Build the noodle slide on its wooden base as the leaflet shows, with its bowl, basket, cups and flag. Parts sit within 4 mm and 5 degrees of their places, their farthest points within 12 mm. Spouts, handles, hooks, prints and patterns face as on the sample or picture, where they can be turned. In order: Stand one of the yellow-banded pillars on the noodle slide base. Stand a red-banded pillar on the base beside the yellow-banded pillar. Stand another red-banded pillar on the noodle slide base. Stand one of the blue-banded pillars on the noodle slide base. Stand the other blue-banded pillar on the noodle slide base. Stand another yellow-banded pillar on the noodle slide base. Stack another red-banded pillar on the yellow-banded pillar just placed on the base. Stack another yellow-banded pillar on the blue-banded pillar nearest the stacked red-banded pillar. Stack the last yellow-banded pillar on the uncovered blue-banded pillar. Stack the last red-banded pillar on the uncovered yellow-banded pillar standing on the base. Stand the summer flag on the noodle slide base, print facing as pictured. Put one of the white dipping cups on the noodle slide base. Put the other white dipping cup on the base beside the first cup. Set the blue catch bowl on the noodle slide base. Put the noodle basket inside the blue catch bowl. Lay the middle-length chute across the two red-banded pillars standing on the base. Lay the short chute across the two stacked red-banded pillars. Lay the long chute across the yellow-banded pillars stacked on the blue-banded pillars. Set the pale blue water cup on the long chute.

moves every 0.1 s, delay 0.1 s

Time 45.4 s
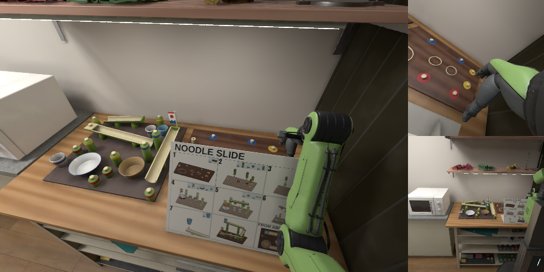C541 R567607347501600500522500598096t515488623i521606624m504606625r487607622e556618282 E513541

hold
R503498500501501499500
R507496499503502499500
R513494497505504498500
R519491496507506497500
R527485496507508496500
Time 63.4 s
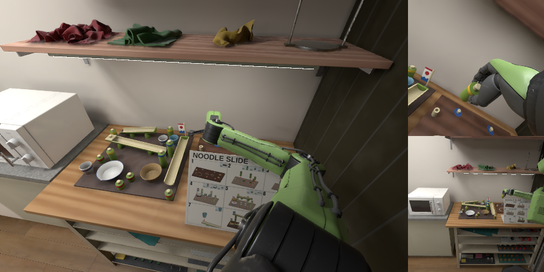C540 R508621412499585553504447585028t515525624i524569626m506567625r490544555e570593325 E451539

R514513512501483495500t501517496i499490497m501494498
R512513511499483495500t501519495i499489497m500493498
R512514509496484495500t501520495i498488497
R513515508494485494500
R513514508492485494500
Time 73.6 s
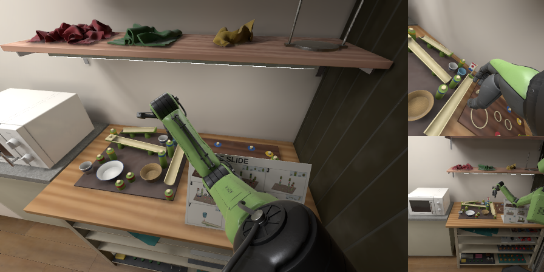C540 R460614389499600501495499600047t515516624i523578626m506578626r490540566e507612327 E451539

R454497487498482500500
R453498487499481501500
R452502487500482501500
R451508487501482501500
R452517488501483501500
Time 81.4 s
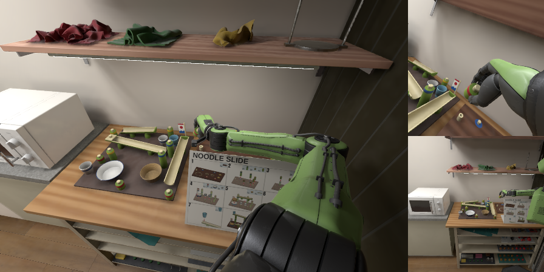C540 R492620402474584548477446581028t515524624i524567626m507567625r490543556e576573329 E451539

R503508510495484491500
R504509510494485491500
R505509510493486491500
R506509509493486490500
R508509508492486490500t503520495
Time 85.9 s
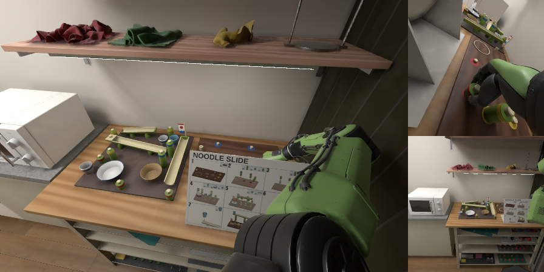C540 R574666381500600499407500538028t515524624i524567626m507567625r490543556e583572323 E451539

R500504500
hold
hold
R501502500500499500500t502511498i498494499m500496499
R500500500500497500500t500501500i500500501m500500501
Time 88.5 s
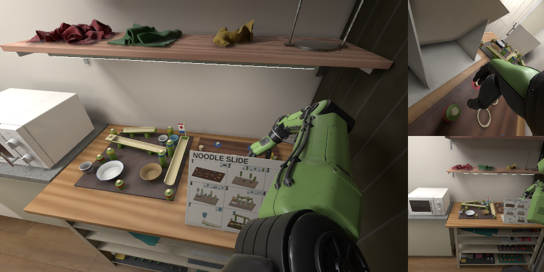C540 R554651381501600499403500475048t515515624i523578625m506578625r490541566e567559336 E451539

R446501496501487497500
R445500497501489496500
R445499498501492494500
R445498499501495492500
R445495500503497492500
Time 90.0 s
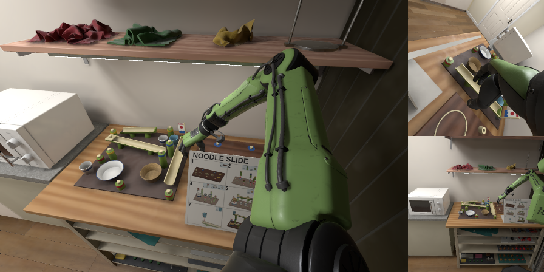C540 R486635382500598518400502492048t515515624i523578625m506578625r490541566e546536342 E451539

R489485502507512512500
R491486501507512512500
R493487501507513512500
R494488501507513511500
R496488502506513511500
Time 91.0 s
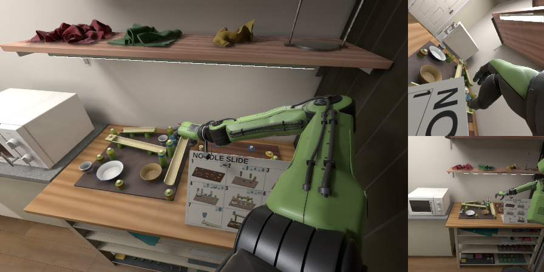C540 R477620386476585547417457536048t515515624i523578625m506578625r490541566e573560332 E451539

R500491503503515509500
R499492502502516509500
R498494501501517508500
R497496499499517507500
R495500497497517505500
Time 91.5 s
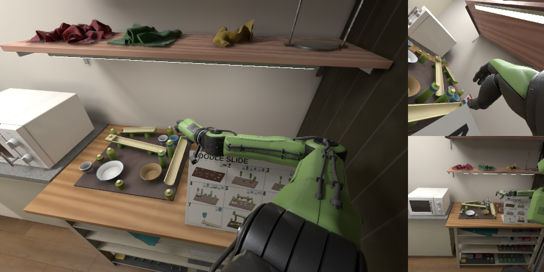C540 R477615387478579558440442556048t515515624i523578625m506578625r490541566e574587325 E451539

R493502496494517502500
R492506494491515499500
R491510493489513496500
R492514490487510493500
R492517487486506490500
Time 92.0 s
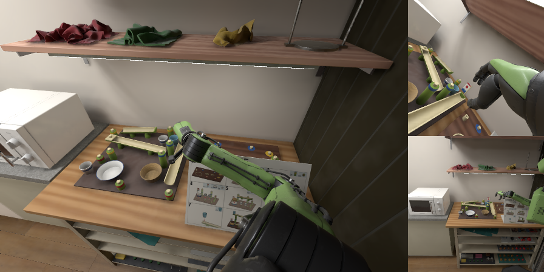C540 R474619384495587549462453580048t515515624i523578625m506578625r490541566e548620317 E451539

R493519484486502488500
R494521481487498487500
R494523479488495487500
R493525477489492488500
R491529475490489489500
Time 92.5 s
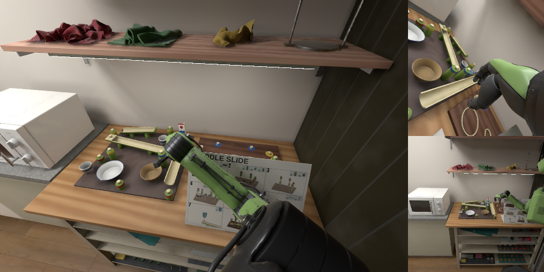C540 R471631373516595527453483587048t515515624i523578625m506578625r490541566e531628311 E451539

R489532473491487490500
R488533471494485493500
R487533470496484495500
R487528474499484497500
R486522480501485500500
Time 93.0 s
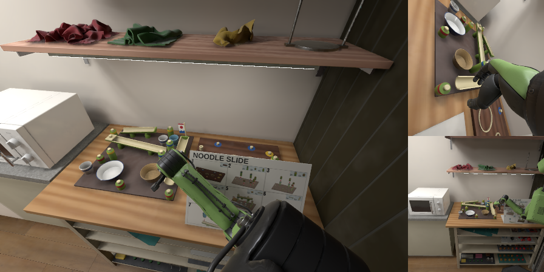C540 R466648357524595522430502571048t515515624i523578625m506578625r490541566e527636297 E451539

R486517487502488501500
R488514492501492500500
R493508496501496500500
hold
R499500500500500500500
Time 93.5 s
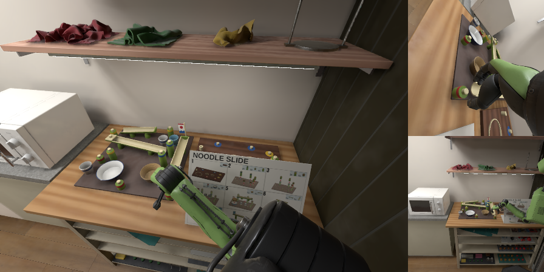C540 R460655353520594528419500559048t515515624i523578625m506578625r490541566e527639290 E451539

hold
R500502500
R500511499500499500500
R500520499500498500500
R500522499500498500500
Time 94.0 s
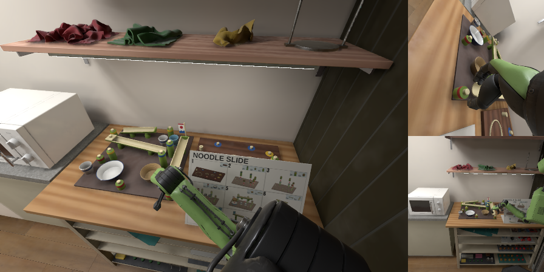C540 R460658352520594528418500558048t515515624i523578625m506578625r490541566e528639289 E451539

R500521500500498500500
R500518500
R500513499500499500500
R500507499
hold
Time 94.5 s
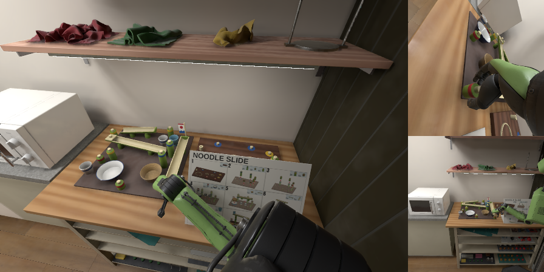C540 R460668352519594528417500556048t515515624i523578625m506578625r490541566e529640286 E451539

hold
hold
Rt500508500i500492500m500492500
Rt500512500i500488500m500488500
Rt500512500i500488500m500488500
Rt500509500i500495500m500495500
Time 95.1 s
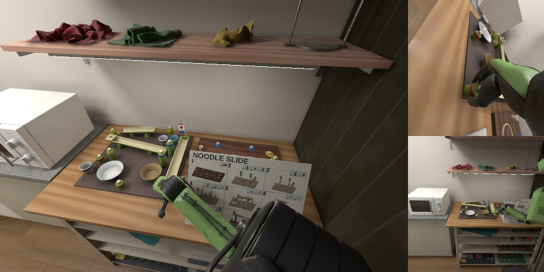C540 R460668352519594528417500556032t515523624i524570625m506569626r490541566e529640286 E451539

Rt500502499i500499499m500498499
Rt501510498i499496499m500495498r500500498
Rt502517495i499492498m500491496r500500497
Rt502520494i499491498m499491496
Rt502521494i499490497m499489496r500500497
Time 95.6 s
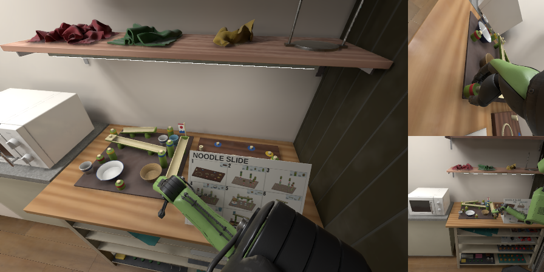C540 R460668352519594528417500556029t515525624i524568625m506568625r490541563e529640286 E451539

Rt502520495r500500497
hold
Rr500500497
hold
hold
R500497500i499490498m500490497r500501498
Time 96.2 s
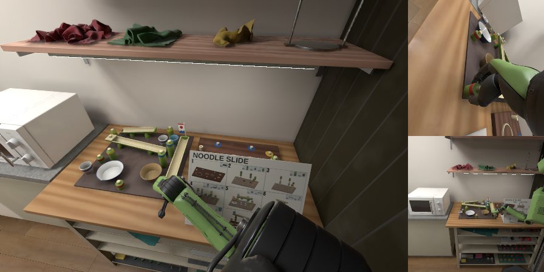C540 R460668352519594528417500556028t515524624i524568625m506567625r490541559e529640286 E451539

R500492500
R500488500
R500485499501500501500r500501498
R501484498501501501500
R502484497501501501500
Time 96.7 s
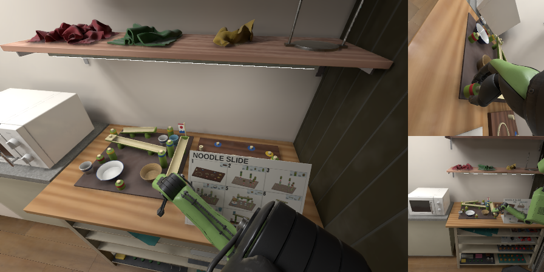C540 R460662352519594529417499556028t515525624i524568625m506568625r490542556e529640287 E451539

R502488498
R502495499
hold
hold
hold
B500500505
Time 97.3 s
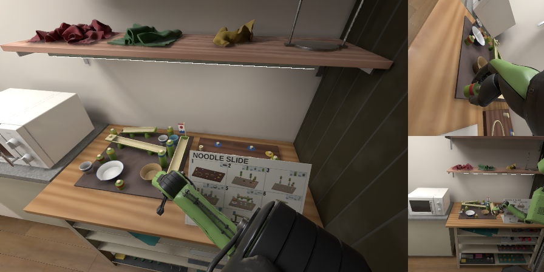C540 R461659351519594530418498557028t515525624i524568625m506568625r490542556e530640288 E451539

B500500519
R499500500 B500500537
R498500499 B500500550
B500500550
B500500540
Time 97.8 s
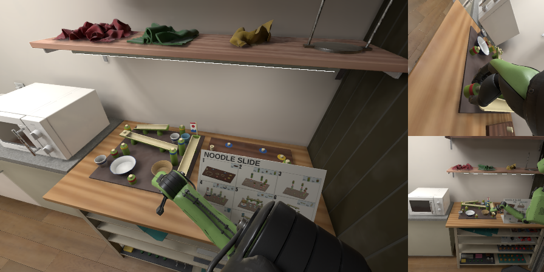C540 R461659351518594530418498557028t515525624i524568625m506568625r490542556e529640287 E451539

B500500522
hold
R501500500
R501500500
R500500500
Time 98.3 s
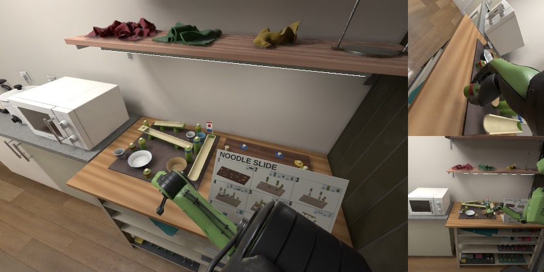C540 R461659351518594530418498557028t515525624i524568625m506568625r490542556e530640287 E451539

hold
hold
R507494506500505500500
R515488513499510500500
R521483518499514500500
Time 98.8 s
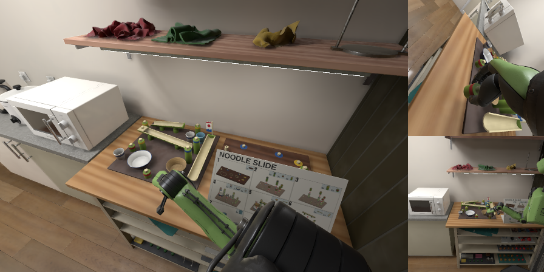C540 R463657353520594528421498561028t515525624i524568625m506568625r490542556e532638291 E451539

R524481521499516499500
R525481522499518499500
R525481521499518499500
R525482521500518499500
R525483521500519500500
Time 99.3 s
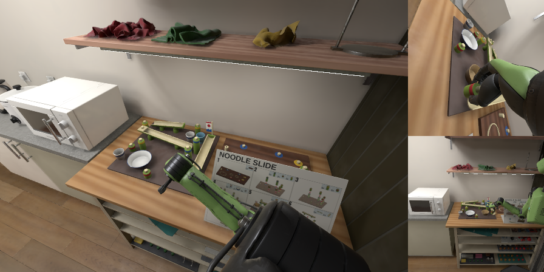C540 R476647364528594519444500583028t515525624i524568625m506568625r490542556e536631305 E451539

R525484520500519500500
R525484520501518499500
R525484521502518499500
R526484521503518500500
R527484522504518500500
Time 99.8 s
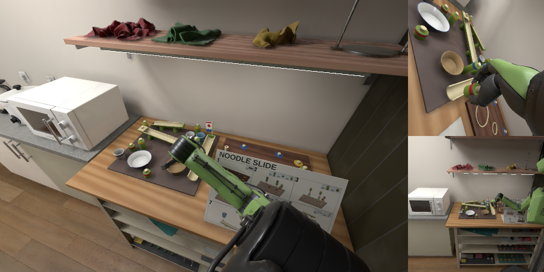C540 R490638375533594509476499597028t515525624i524568625m506568625r490542556e540623316 E451539

R528484523505517501500
R529484524507516501500
R530483525509515502500
R531483527512514502500
R532484529514511502500
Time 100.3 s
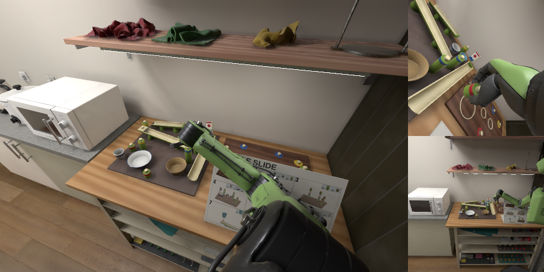C540 R503630387533594510505488599028t515525624i524568625m506568625r490542556e546615323 E451539

R532485531516507502500
R532487533517503501500
R531491533517498500500
R528495532515493499500
R524500529512488497500
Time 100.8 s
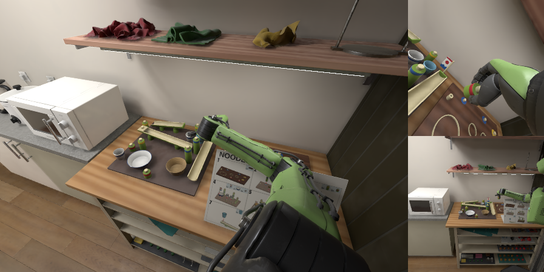C540 R522623408531588536514458590028t515525624i524568625m506568625r490542556e567596326 E451539

R519504525508485495500
R515509520503484494500
R512513516500483493500
R510515512498483493500
R508516509496483494500
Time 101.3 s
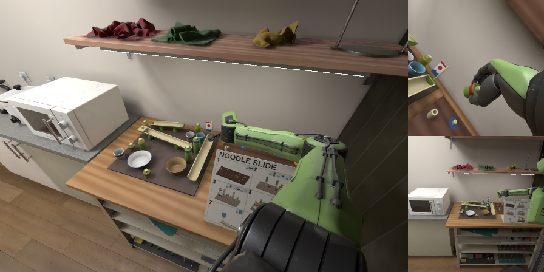C540 R531627420527581553483450585028t515525624i524568625m506568625r490542556e576577327 E451539

R507518506494484494500
R507518504493484494500
R507518502492485494500
R507517499492485494500
R507516498492485494500
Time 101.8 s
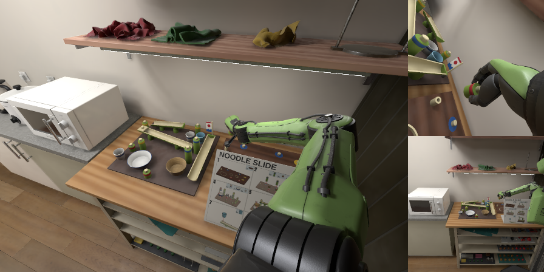C540 R535637423521584550453464581028t515525624i524567625m506568625r490542556e575565330 E451539

R507515496492485494500
R507515494491485494500
R508514492491485495500
R508513491491485495500
R508511489491484495500
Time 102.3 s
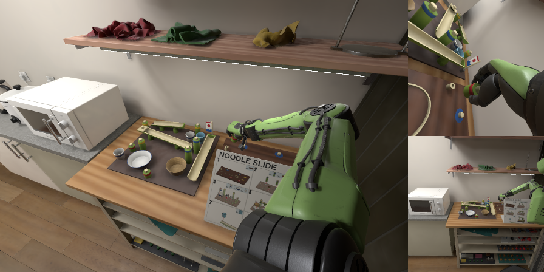C540 R539646420517589542428482567028t515525624i524567625m506568625r490542556e573561332 E451539

R509511487492484496500
R509510485493484496500
R510509484493484496500
R510508483494483497500
R510507482495483497500
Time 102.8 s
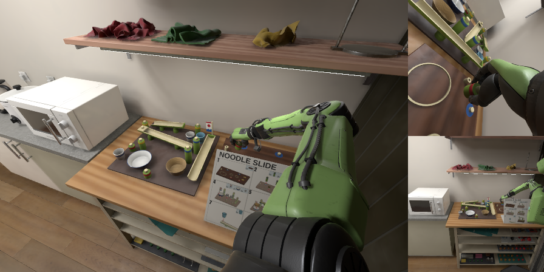C540 R544651412513593534410497543028t515525624i524567625m506568625r490542556e573561332 E451539

R510506481496483498500
R510505480496482498500
R511505480497482499500i498489497r500501500
R511504480497482499500
R511503479498482500500
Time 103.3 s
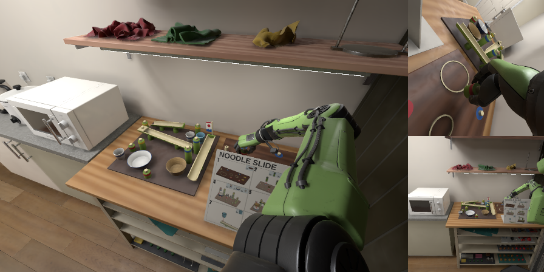C540 R549655403506595531401502514028t515525624i524567625m506568625r490543556e574563331 E451539

R511502478499482500500
R512503477499482501500
R513502477499482501500
R514502477499482501500
R515501477500482502500
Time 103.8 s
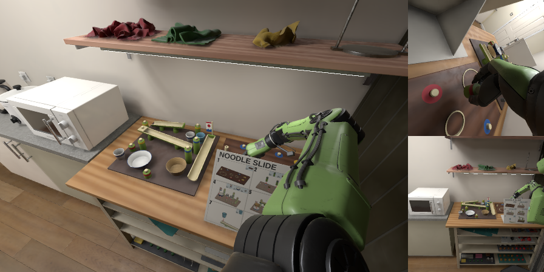C540 R557657389494596529403501475028t515524624i523567625m506568625r490543556e576565330 E451539

R517501476500482502500
R518500477500485501500
R518501481500488501500
R515505487501495500500
R512509493502501498500
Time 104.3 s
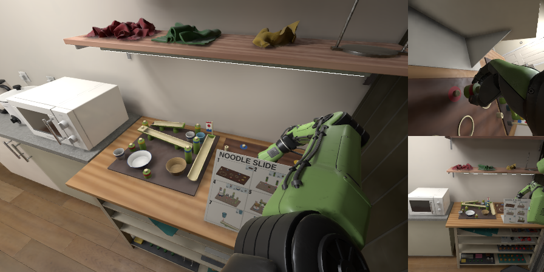C540 R565657379483595526413498451028t515524624i523567625m506568625r490543556e578566328 E451539

R506507497
hold
R500500500
hold
R500500500500501500500
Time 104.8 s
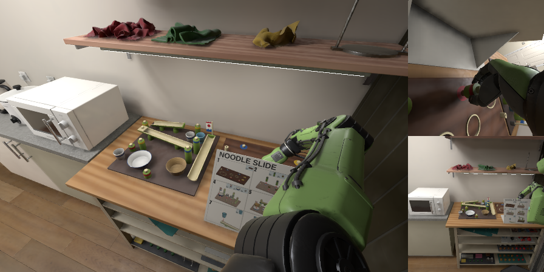C540 R568660377485595528413501451028t515524624i523567625m506568625r490543556e579567326 E451539

hold
R499501501500502500500
R498502501500503500500
R499502500500503500500
R499504500500503500500
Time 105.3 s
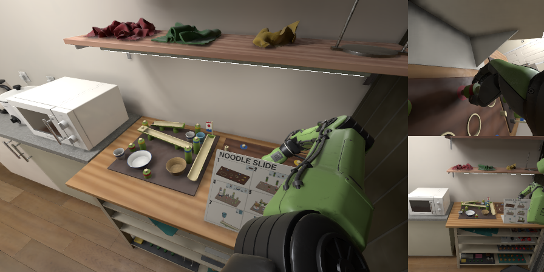C540 R568660377486595528411501454028t515524624i523567625m506568625r490543556e580568326 E451539

R499506500500505500500
R499507500500506500500
R499507500500506500500
R500508500500507500500
R500508500500507500500
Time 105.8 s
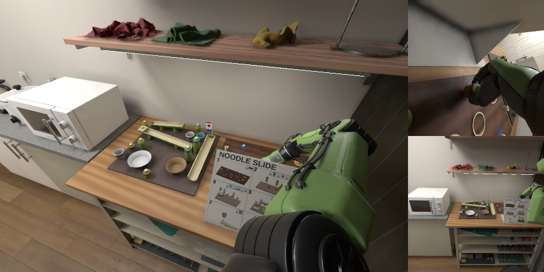C540 R568664377489595530407501464028t515524624i523567625m506567625r490543556e582570324 E451539

R499508500500507500500
R499509501500507500500
hold
hold
hold
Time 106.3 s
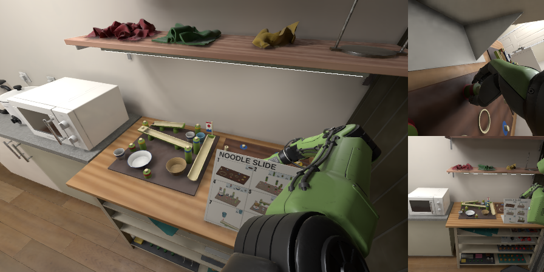C540 R568667378492595531404501473028t514524624i523567625m506567625r490543556e583571324 E451539

R500504501
Rt502515496i499493498m500492497
R500502501500499500500t501505499i500498499m500497499
R500500501500498500500t500499500i500501500m500501500
R500500501500498500500t500498500i500502500m500502500
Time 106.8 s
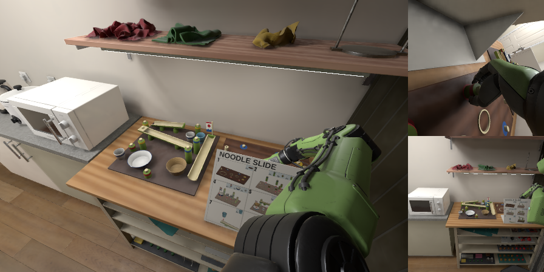C540 R568667378492595531404500473029t515523624i524567625m506567625r490543556e583571323 E451539

R500500500500498499500t500497500i500503500m500503500
R500497500500497499500t500496500i500504500m500504500
R500494500500495500500t500493500i500509500m500509500r500498504
R500491500500493500500t500495500r500497506
R500488500500490500500r500498507
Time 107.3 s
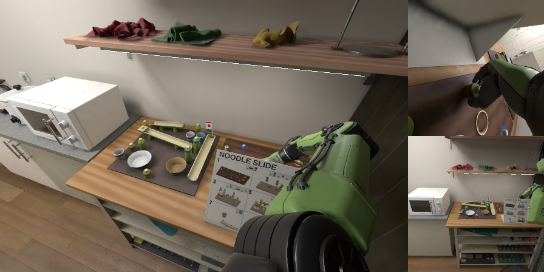C540 R568664378490595530406501465046t514516624i524577625m506576625r490541559e582569324 E451539

R500484500500487500500r500499506
R500479501499486501500r500500504
R500469505497486501500r500500503
R498460508494488501500
R492455511492493502500
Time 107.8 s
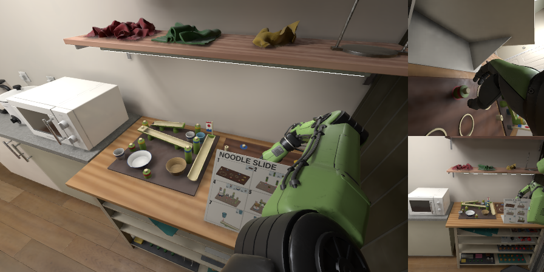C540 R568652379482596524417498444048t514515624i524578625m506578625r490541565e577566329 E451539

R487454514491499502500
R479457518492504501500
R471462520493507500500
R463471521494509499500
R458481522496512499500
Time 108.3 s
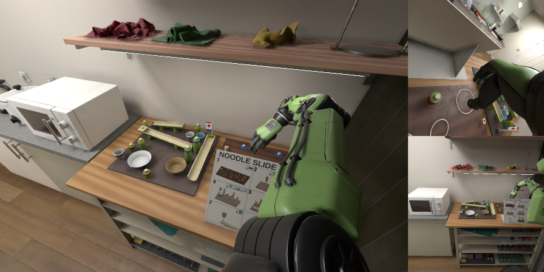C540 R554629389482598510414489450048t514515624i524578625m506578625r490541566e567557336 E451539

R458489521497515500500
R461493519497517500500
R466494516497518501500
R469495515497518502500
R472495514497517502500
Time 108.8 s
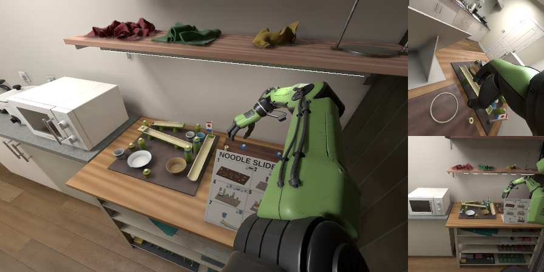C540 R534624398485598508403487479048t514515624i524578625m506578625r490541566e564552338 E451539

R474495513497516502500
R478495511498514501500
R483495509498511501500
R491497505499506501500
R497499502500502500500
